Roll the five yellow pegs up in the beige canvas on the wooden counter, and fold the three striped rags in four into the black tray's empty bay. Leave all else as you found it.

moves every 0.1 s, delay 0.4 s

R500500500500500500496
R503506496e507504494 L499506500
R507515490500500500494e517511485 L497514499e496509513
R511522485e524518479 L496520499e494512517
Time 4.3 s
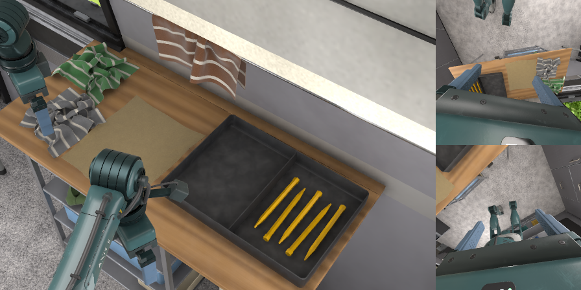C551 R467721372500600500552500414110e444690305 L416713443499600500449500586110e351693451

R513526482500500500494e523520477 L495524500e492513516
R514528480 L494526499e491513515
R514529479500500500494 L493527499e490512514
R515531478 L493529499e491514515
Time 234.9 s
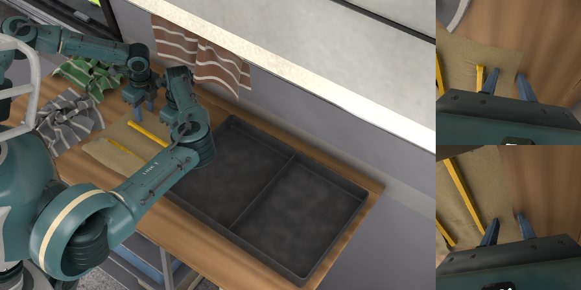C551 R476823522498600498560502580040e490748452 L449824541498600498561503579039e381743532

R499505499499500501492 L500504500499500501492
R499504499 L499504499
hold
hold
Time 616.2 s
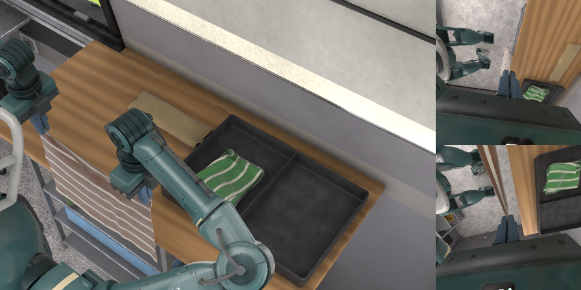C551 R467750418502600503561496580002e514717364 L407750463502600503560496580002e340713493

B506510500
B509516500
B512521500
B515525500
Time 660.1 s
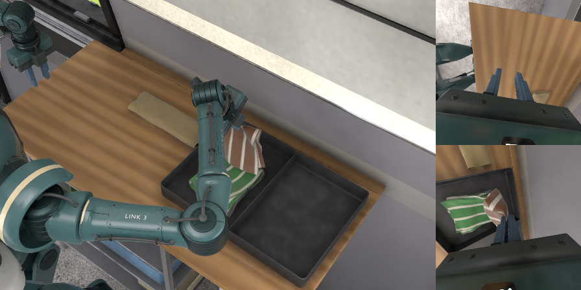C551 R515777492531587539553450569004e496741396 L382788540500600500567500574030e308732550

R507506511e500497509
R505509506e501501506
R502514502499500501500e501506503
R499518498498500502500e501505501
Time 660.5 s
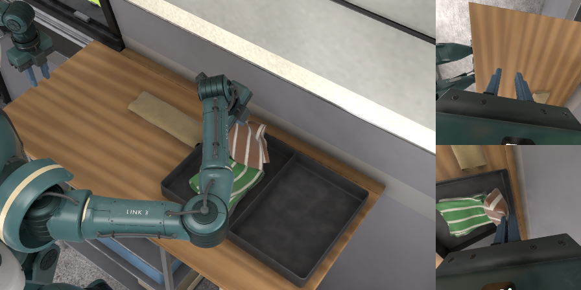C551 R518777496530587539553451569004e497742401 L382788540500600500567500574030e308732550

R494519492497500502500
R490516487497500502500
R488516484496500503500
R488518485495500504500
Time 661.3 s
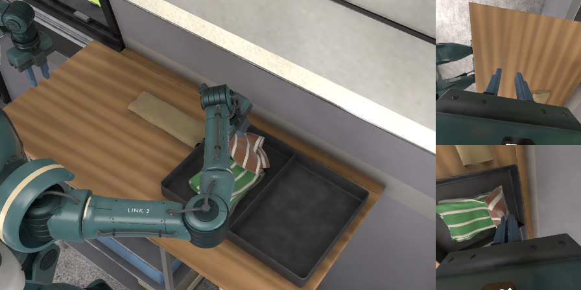C551 R517789495527590534555457571004e497744401 L382788540500600500567500574030e308732550

R490516487494500505500
R490516487494500505500
R491514487494500504500
R491513488493500505500
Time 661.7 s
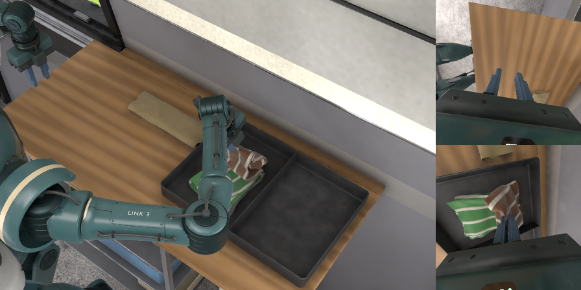C551 R512797489521594526557466575004e497746399 L382788540500600500567500574030e308732550

R491512489493500505500
R492511489494500504500
R493509490495500504500
R493507490495500504500
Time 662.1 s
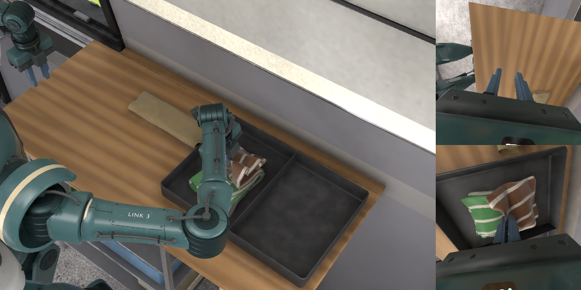C551 R508804483514597518559477577004e497747398 L382788540500600500567500574030e308732550

R493506492495500504500e500499501
R494506493495500504500e500499502
R495506493495500504500e500500502
R496505494496500503500e501499503
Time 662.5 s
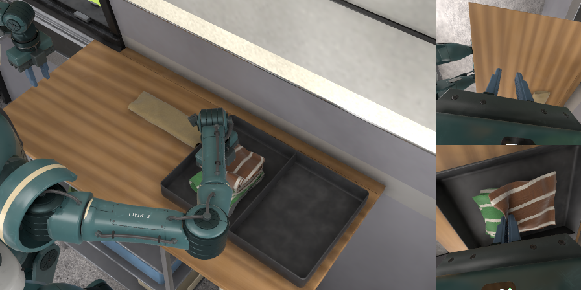C551 R504808478508599509560488579004e497749399 L382788540500600500567500574030e308732550

R497502496497500501500e502498502 Le500502500
Re500501502
R500499500
hold
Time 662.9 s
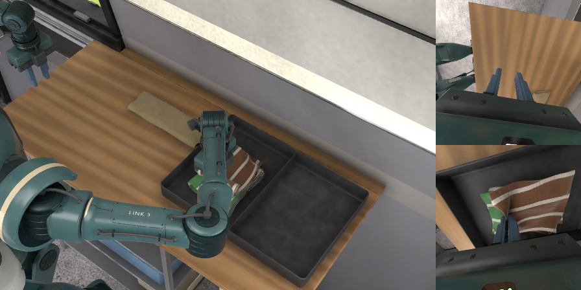C551 R501811475502600502561498579004e497748399 L382788540501600500567500574030e308731550

hold
hold
R499502499499500502500
R498505498497500503510
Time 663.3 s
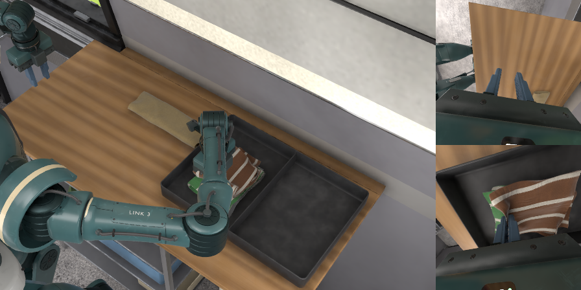C551 R501812474501600499561500579004e497748400 L382788540501600500567500574030e308732550

R498506497496500503506
R498505497496500503513
R497503496496500503500
R496502495497500502509
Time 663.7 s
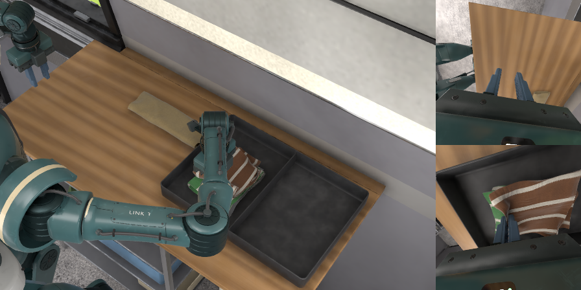C551 R501812474500600499561501579004e497748400 L382788540500600500567500574030e308732550

R496501495498500502500
R497501495498500502500
R495501493498500501500
R493501491498500501500
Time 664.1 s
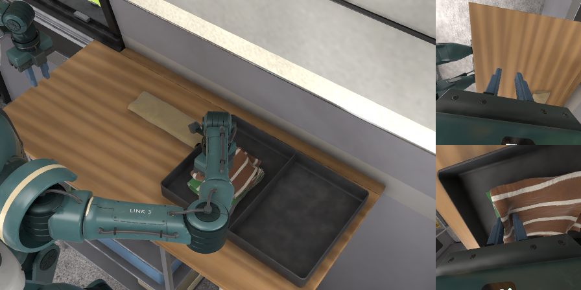C551 R499814472495600492560510579023e497749402 L382788540500600500567500574030e308732550

R492501489498500501500
R492501490498500502500
R495501494
R499500498
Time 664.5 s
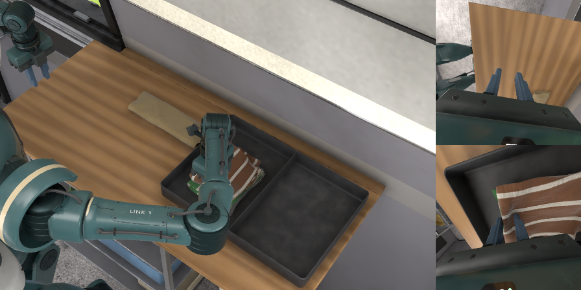C551 R497814469493599489560513579024e497750401 L382788540500600500567500574030e308732550

hold
hold
hold
hold
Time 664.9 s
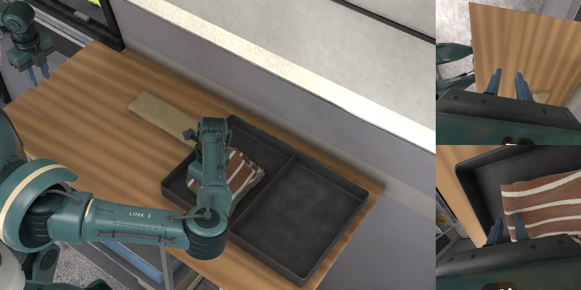C551 R495815466491599487560516579024e497750399 L382788540500600500567500574030e308732550

hold
R500489500502500498504
R501478500504500497509
R501473500505500496500
R501472501506500495506
R500471500508500494500
R498471498510500493506
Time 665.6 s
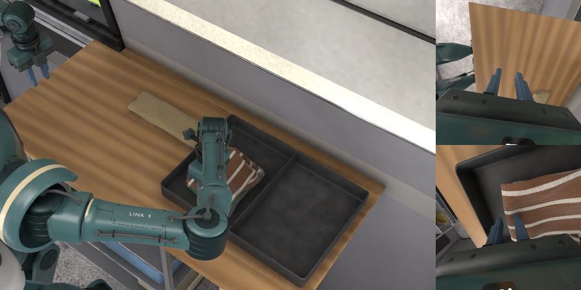C551 R495814466491599487560516579024e496749398 L382788540500600500567500574030e308732550

R497472496510500493500
R497473496510500493506
R497475496510500493500
R496476495509500493505
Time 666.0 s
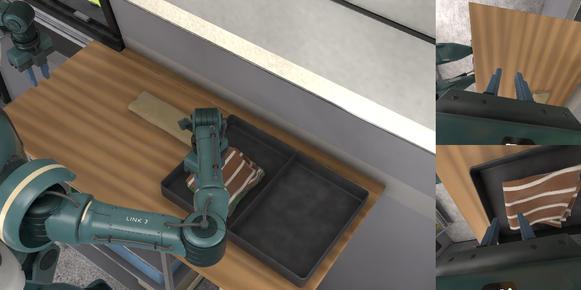C551 R495801466499600498561502580039e496745392 L382788540500600500567500574030e308732550

R496478494509500493500
R495481494509500493504
R495484494508500494500
R496487495506500496500
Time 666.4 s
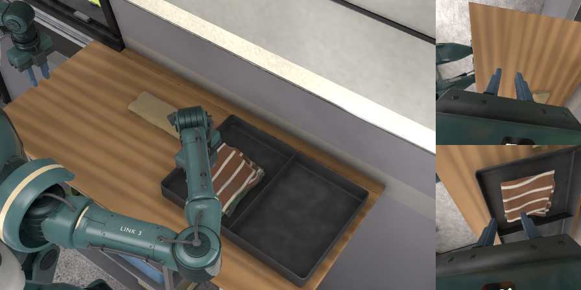C551 R494790464509599512560485579051e493743382 L382788540500600500567500574030e308732550

R498492497504500498500
hold
hold
hold
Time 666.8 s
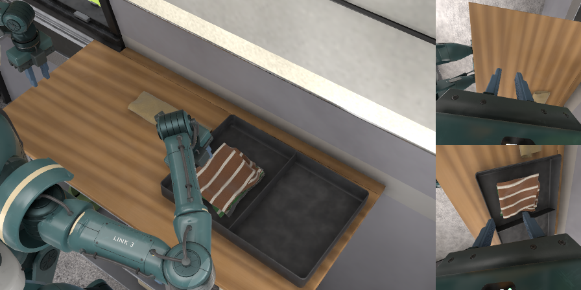C551 R492780461521594526557466575060e490742374 L382788540500600500567500574030e308732550

R493499496497500502503 L496496495500500500507
R486497492495500503506 L492492489500499500516
R482495490494501504500 L489489486
R480495489493501505504 L488489485500499500516
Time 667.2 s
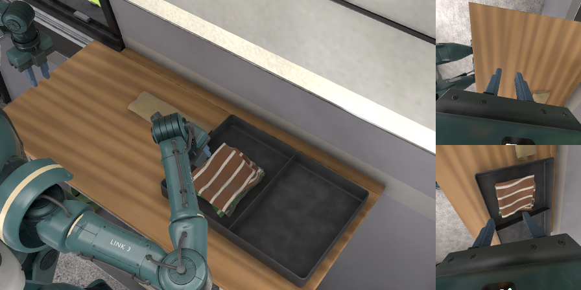C551 R491778461523593530556463574060e489741371 L382788540500600500567500574030e308732550

R479495488493501506500 L488488484500499500500
R478494487493501506504 L487487483499499500510
R477493487492501506500e502493507 L487487482499498500500
R477494488492501507504 L487487482500498500510
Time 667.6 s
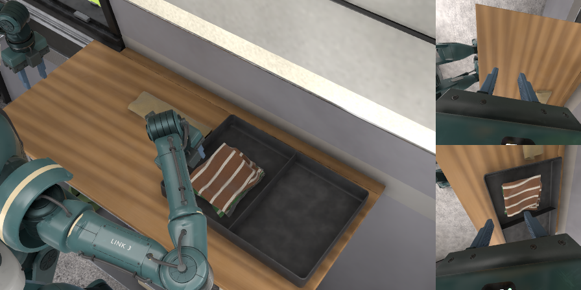C551 R486777458519595524558469575066e489741373 L379785536501600500566499575046e305731549

R478494488492501506500 L487487484
R479495488493500506500 L488488484500499501507
R481495490494500505500 L490490486
R485496491495501504500 L491492488499499500500e493495496
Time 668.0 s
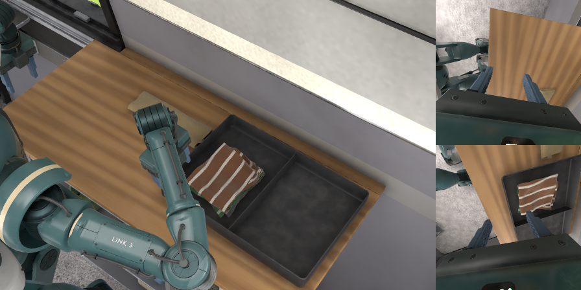C551 R478775453512598514561481577074e490739375 L374780530501600500565499576064e301729548

R491498495497501503500 L495495493e495496497
R497499499499500501503 Le499497499
L500500500
hold
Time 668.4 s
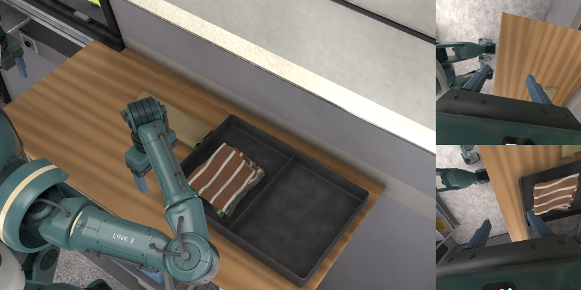C551 R467772447503600502563497578078e492738378 L369774522500600501563499577080e298728546

hold
hold
hold
hold
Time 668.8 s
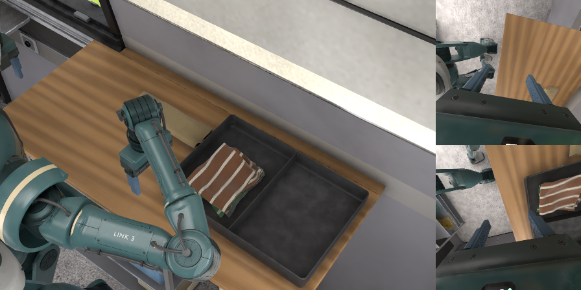C551 R465771446501600499563500577081e492737379 L367773520501600500563500578080e297726545

hold
hold
hold
hold
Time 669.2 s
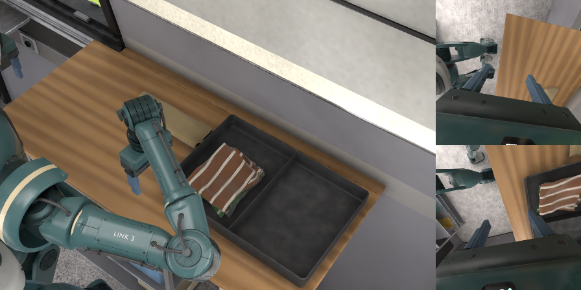C551 R465772446501600499563500577081e492737379 L367773520501600500563500578080e297726545

hold
hold
hold
hold
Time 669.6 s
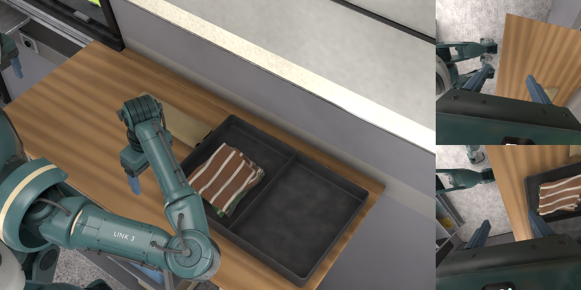C551 R465772446501600499563500577081e492737379 L367773520501600500563500578080e296726545

done
